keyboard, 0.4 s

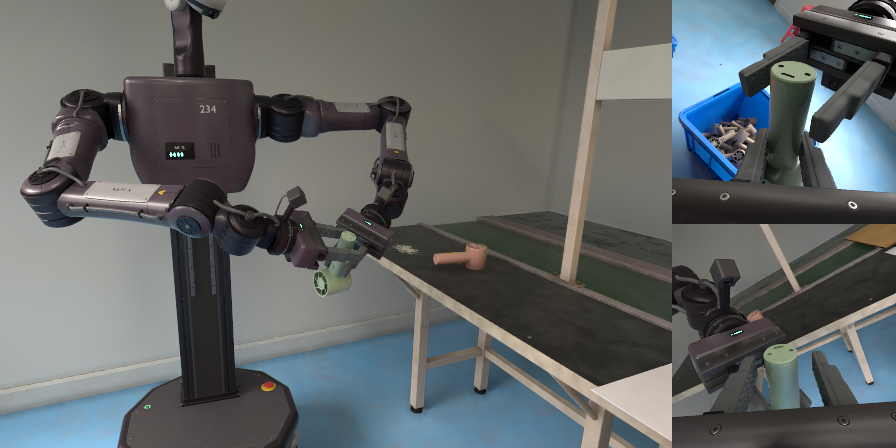R 23 246 813, 85 25 46, 34 41 -85, 53. L 7 294 831, -55 49 -68, -83 -39 39, 28. Camera 406, 0 25 97, 100 -1 0

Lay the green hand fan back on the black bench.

R> a9 r2 s5 L> d1 x28
